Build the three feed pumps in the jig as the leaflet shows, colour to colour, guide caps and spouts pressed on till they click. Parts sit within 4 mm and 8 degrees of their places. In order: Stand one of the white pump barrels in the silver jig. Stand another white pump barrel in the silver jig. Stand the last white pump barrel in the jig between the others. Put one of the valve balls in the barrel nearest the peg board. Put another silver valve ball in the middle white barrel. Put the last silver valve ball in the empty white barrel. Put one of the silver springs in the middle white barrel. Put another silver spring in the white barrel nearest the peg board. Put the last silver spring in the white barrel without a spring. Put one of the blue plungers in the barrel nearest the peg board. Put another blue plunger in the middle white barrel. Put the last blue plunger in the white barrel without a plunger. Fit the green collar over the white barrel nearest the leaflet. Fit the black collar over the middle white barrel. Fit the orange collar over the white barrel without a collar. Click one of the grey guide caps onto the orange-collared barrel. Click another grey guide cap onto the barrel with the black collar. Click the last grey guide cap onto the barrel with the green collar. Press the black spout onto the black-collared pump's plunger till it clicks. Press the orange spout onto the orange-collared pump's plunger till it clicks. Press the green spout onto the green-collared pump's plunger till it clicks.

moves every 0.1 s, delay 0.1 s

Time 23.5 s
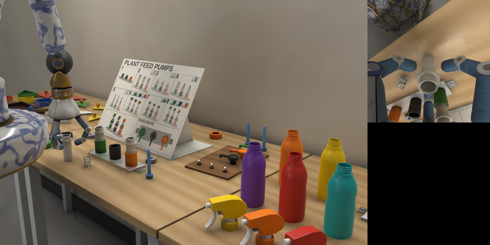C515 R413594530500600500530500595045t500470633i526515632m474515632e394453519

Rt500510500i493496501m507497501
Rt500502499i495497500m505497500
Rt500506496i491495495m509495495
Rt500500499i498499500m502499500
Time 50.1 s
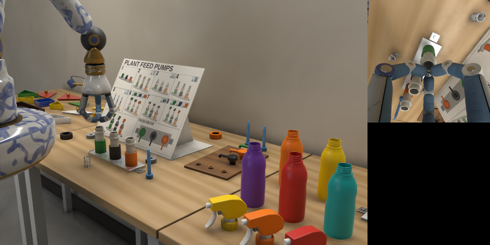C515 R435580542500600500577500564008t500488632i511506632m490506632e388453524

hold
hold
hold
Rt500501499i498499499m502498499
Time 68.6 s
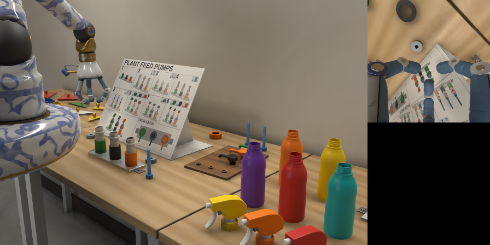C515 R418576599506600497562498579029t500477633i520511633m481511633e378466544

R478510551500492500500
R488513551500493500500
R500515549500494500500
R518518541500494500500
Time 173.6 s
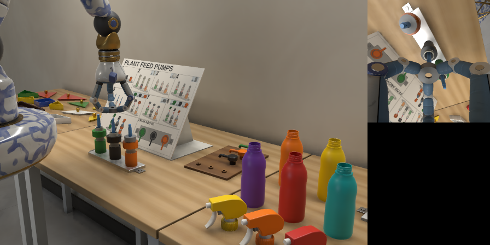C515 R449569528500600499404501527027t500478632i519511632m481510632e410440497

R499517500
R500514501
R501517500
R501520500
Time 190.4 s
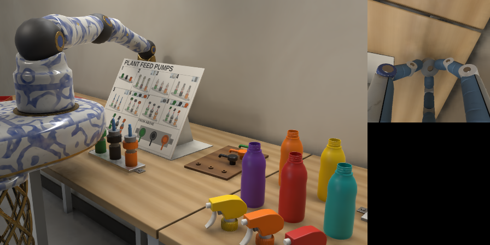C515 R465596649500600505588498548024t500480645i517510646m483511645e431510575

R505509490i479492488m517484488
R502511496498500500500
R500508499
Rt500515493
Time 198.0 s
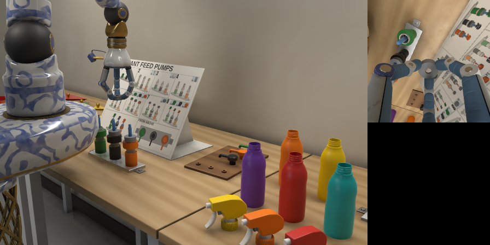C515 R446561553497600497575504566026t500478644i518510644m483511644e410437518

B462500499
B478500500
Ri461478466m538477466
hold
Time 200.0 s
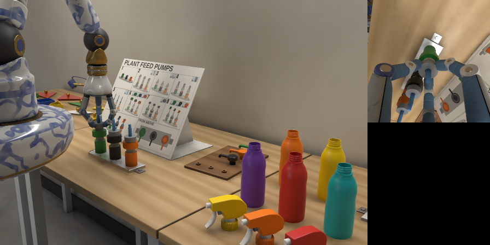C515 R435580542497600498575503566025t500478644i517511644m482510644e405446522

R500512500
R500514500
R500513500500500500500
hold
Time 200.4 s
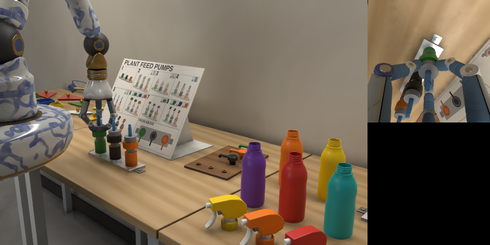C515 R435583542497600499575503566025t500479644i517511643m482510643e407447524

R500507500
R500502500
R500500500
R500498500
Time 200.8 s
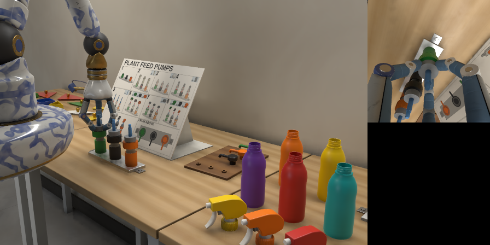C515 R435582542497600499575503566025t500479644i517511643m482511643e407447524

R500498500
hold
Rt500533479i461477465m539477465
hold
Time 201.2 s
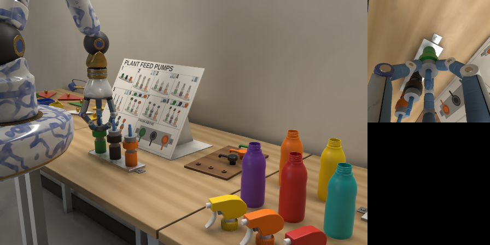C515 R435582542497600499575503566025t500479644i517511644m482511644e406447523

hold
R500498500
R500496500
hold
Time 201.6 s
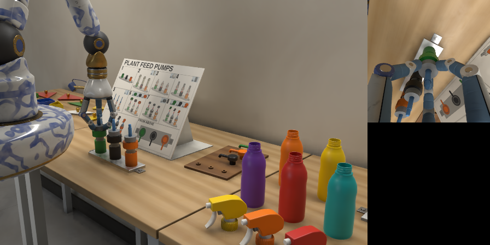C515 R435582542497600499575503566025t500479644i517511644m482510644e406446523

hold
hold
R500502499t500518491i478486486m524487486
R500504499t500499500i499500500m501500500
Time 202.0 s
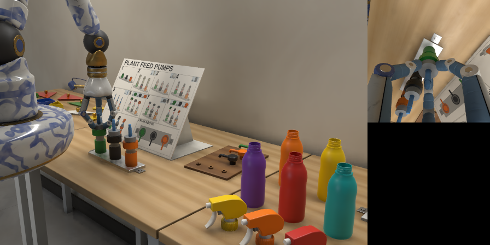C515 R435581542497600499575503566025t500479644i517512644m482510644e406446522

R500503500i501500500m499500500
Rt500499500i501500500
Rt500499500i501500500m500500499
Rt500499500i501501500m499501500
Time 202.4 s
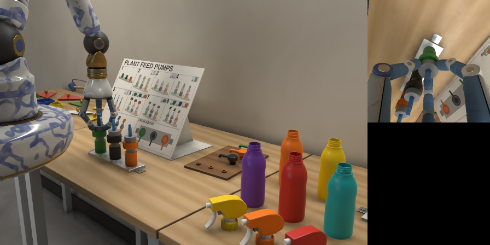C515 R435582542497600499575503566031t500476645i519513644m479511645e407446523

hold
R500498500
R500491500
R500482500
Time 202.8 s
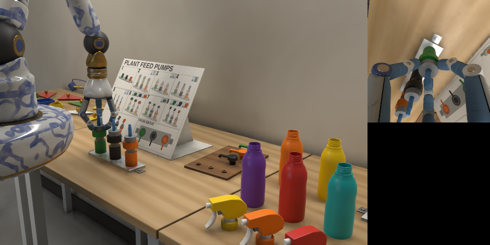C515 R435581542497600499575503566033t500475645i520513645m478512645e406446523

R501469499t500499500i502501500m499501500
R501459499t500497501i504501501m497502501
R503461496t500496502i505501502m496502502e486483469
R506470494t500496502i504501502m497502502e492488476
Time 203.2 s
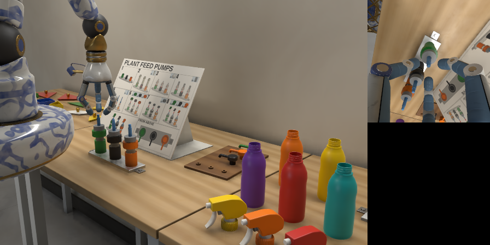C515 R435568542497600499575503566037t500473645i522514645m477513645e401440514

R505484496i503501501m498502501
hold
R501500500t500499500m499501500
Ri501500500
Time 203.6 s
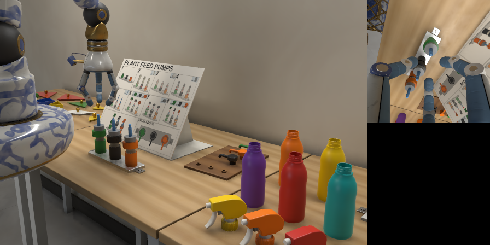C515 R437562541497600499575503566043t500470647i526515646m474515647e399437507

Rt500499500
Rt500492502i507504502m493504502
Rt500476505i521512505m479512505
Rt500464503i535520503m465520503
Rt500460498i537521498m463521498
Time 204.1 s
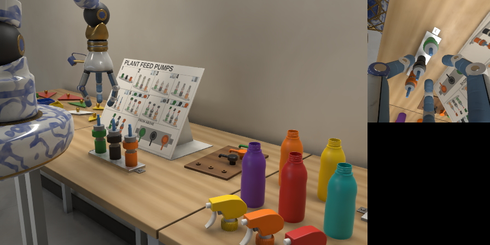C515 R437562540497600499575503566063t500460650i534520649m466520649e399437507

Ri525515495m475514495
Rt500484496
hold
Ri502501499m498501499
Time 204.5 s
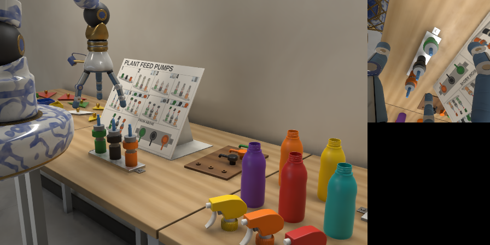C515 R437562540497600499575503566142t500420648i569540648m431540648e399437507

Rt500500499
R502499499t500504500i498498500m502499500
R514499496t500510500i493496500m507496500
R528499492t500512500i490494500m510494500
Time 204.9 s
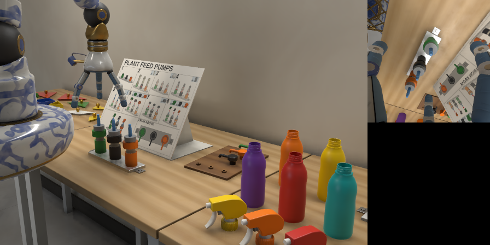C515 R437562540497600499575503566142t500419647i570541647m430540647e399437507

R542500488500499500500t500510500i491495500m509495500
R551501484t500507500i491495500m509495500
R555503481500499499500t500505500i491495500m509495500
R555505480t500505500i491495500m509495500
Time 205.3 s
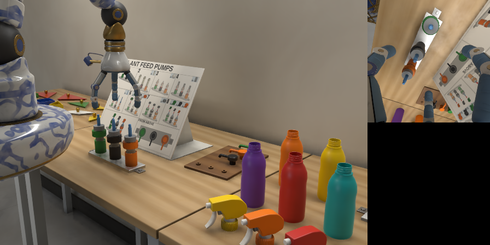C515 R453562535497600499574503567119t500433647i558534647m442534647e407439510

R554508479500499499500t500506500i491495500m509495500
R553510479501499499500t500507500i491494500m509495500e533516511
R552512480501499498500t500508500i491494500m509495500
R552513481500498498500t500508500i490494499m510494499
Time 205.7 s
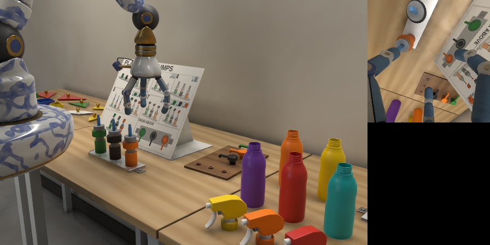C515 R476565526497600499573503568097t500440647i547527647m453527647e421445515

R552516482t500508500i490494495m510494495
R552519483500499499500t500508500i489494491m510494491
R551521487501499499500t500508500i489494487m511494487
R552522489501499498500t500510494i491495490m509495490
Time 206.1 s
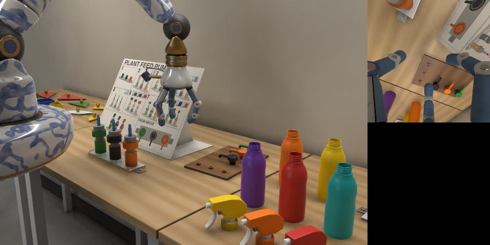C515 R498571518498600499572502569070t500450647i534519642m466520642e438455517

R551524493501499498500t500512491i497499495m503498495
R551527496t500512487i498499498m502498498
R549529499501499498500t500510492m501499499
R546530501t500510498i490494495m510494495
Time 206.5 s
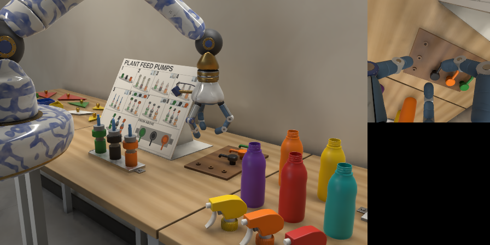C515 R519581514498600499571501571048t500465638i526515633m473515633e455471515

R536527502t500495505i499499500m501500500
R525522502t500497500
R513512503t500500496
Ri498499499m502499499
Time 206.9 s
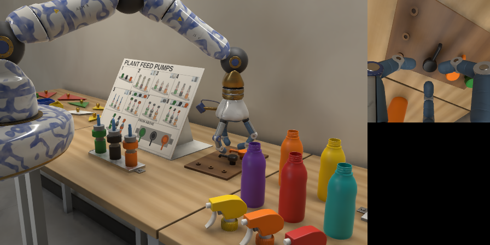C515 R535593514499600500570501571042t500467637i523513632m477513632e466488513

Rt500511495i486492492m515492492
Rt500499500i501501501m499500501
Rt500499501
Rt500497501
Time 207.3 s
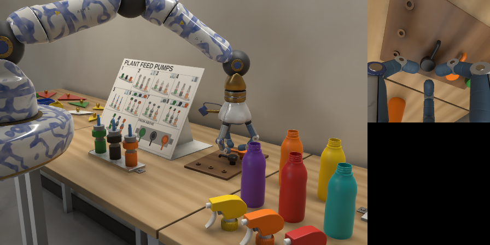C515 R536594514500600500570500571027t500474632i517510628m483510629e467489512

hold
hold
R501499500
hold
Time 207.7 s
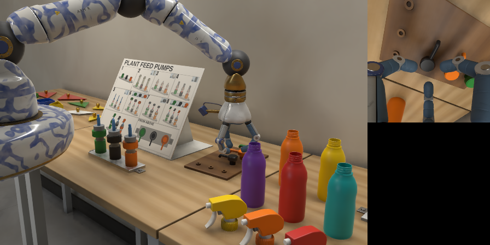C515 R536594515500600500570500571041t500471633i525514633m475514633e467489513

hold
hold
R498508500
R497515499e502509503
R498517498e502511503
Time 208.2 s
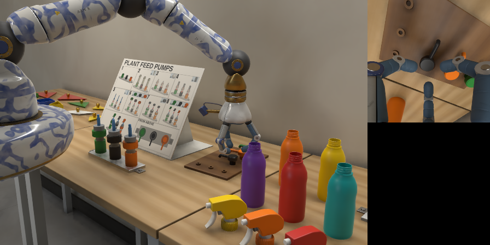C515 R536595515500600500570500571041t500471633i525514633m475514633e467490513

R499514499
R500507500
hold
hold
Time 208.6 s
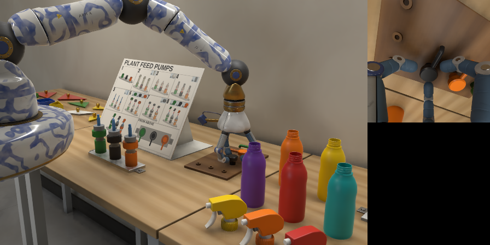C515 R536600514500600500570500571041t500471633i525514633m475514633e468493513

Rt500504500i497498500m503499500
R500500500t500507500i496497500m505498500
Ri495497500
Ri495497500m505497500
Rt500502500i495497500m504497500
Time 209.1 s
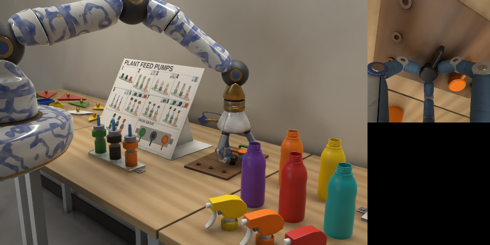C515 R536601514500600500570500571032t500477633i521512633m479512633e468493513

Rt500502500m504498500
Rt500502498i494497496m506497496
Rt500511492i483491487m517490487
R499499500t500518487i475486478m525486478
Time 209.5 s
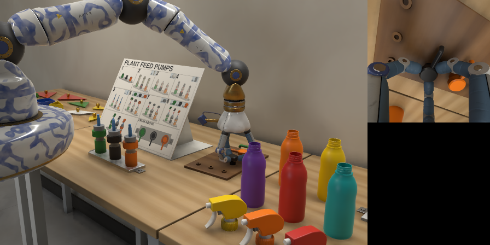C515 R536600514500600500570500571026t500479633i518510633m482511633e468493513

R499489500500499500500t500516490i478488482m522487482
R498477500500498500500t500514491i480489485m520489484
R491464501500494500500t500512492i482490487m519489486
R482456503500488500500t500511493i483490488m518490487
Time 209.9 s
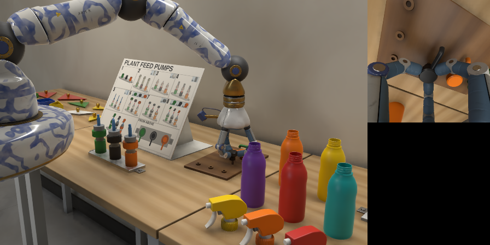C515 R535596514500600500569500572023t500480631i516509631m483510631e466490513

R474454504500483500500t500511494i484491489m517491488
R469455505499480501500t500510494i485492490m516491489
R467460505499480501500
R466464505500480501500i486492490m515492490e470462498
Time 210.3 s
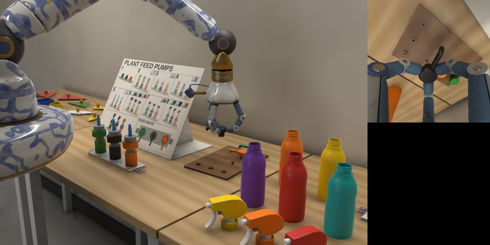C515 R526578516501600500552499586023t500479631i516509631m483509631e457471513

R464469504500480501500t500510494
R463474505499479501500i486492491
R463479505499479500500
R462482505499480500500
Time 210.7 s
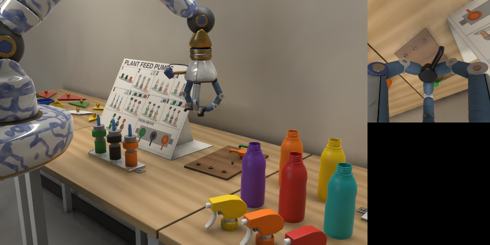C515 R513566518501600501529499596023t500479631i517509631m483509631e444456511

R460486505500480501500i486493491m514492491
R460490506500480501500
R459492506499480501500
R458494506499480501500
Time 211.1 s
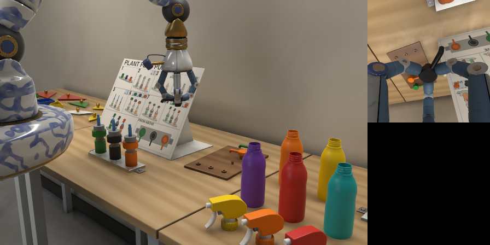C515 R494559521501600501495499600023t500479631i517509631m483509632e432445506

R456497506500480501500
R455498506500480501500t500509495i487493492m514492491
R453499507500481500500
R451501507500481500500m513492491
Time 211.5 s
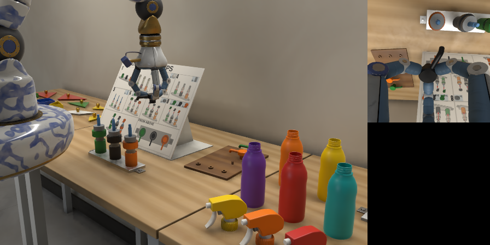C515 R476557524500600500466500594023t500479631i517509631m483509632e421439501

R449504507499481501500
R450507507499482501500
R462512505500487501500
R477516503500492501500
